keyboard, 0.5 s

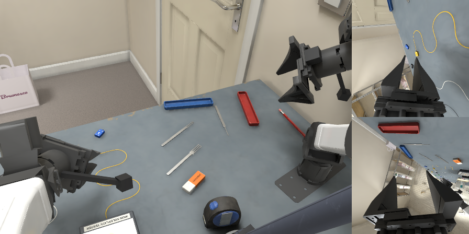R 275 425 596, -75 59 31, -6 41 -91, 75. L -153 486 403, 6 57 82, -27 80 -54, 24. Camera 583, 2 67 74, 100 -3 0

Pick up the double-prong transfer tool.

L> d27 f4 w28 e16 j13
